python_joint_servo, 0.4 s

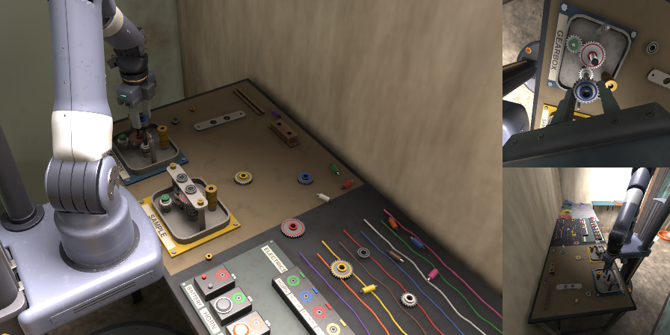R joints -54 32 100 0 48 109, 293 323 135, 0 0 -100, 82 57 0, 39. Torso joints 585. Base. Camera -48 -752 939, 40 63 -67, 85 -53 1
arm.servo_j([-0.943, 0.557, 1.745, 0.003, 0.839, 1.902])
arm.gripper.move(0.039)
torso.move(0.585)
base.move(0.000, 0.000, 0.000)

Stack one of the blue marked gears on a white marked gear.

arm.servo_j([-0.939, 0.587, 1.759, 0.003, 0.795, 1.898])
arm.gripper.move(0.030)
